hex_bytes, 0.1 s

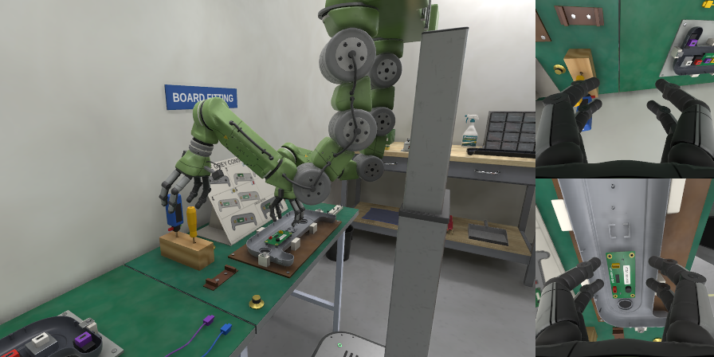R 68 437 1054, -2 100 -1, 83 1 -55, 66, tips 18 -41 146, 18 41 146, -18 41 146, -18 -41 146. L -235 259 750, -38 93 2, -50 -19 -85, 78, tips 18 51 147, 18 -43 147, -18 -43 147, -18 43 147. Base. Camera 519, 0 25 97, 100 1 0

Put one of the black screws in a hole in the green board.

8177FD81B8008008007A180080080080080080080080080080080080080080080080080080078A8007D380180081A80180081A8018007E6801800800800
